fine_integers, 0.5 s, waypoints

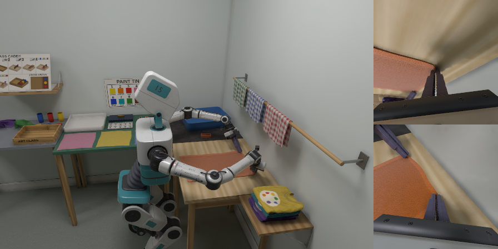R 687 -138 20, 35 51 -78, 77 -63 -7, 5. L 679 114 19, 34 -50 -79, 78 63 -7, 5. Base. Camera -34 -1416 1024, 18 88 -44, 98 -18 2
68694,-13762,1951,-24397,-11242,-8035,470,67937,11421,1921,10692,23079,-4455,531,0,0,0

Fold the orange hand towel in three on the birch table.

68290,-13491,1572,-24396,-11237,-8031,0,67568,11080,1636,10717,23142,-4446,665,5,0,0
